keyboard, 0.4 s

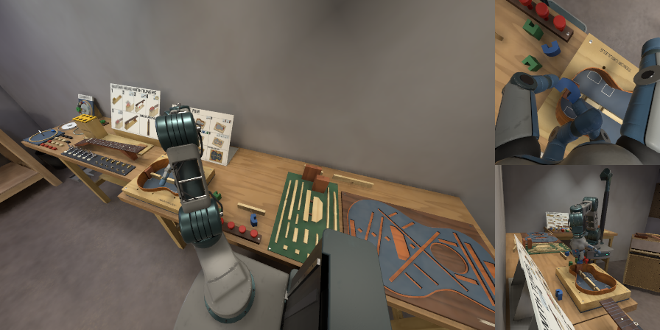R -290 574 548, 2 96 -29, -85 17 50, 36, tips 0 -56 157, 126 0 136, 0 -1 148, 23 0 98. Base. Head -69 43. Camera 694, 0 68 73, 100 0 0

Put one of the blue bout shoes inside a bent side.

> a57 f52 s28 q9 l1 x15
